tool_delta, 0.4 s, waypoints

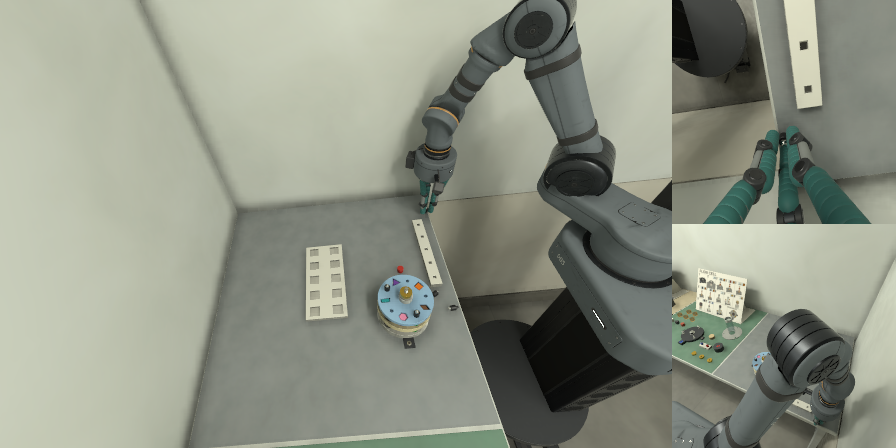R 208 688 659, 0 100 1, -79 0 -61, 12. Base. Camera 711, -7 74 67, 100 9 0

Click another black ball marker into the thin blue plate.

R525540457500500500495 B500500500
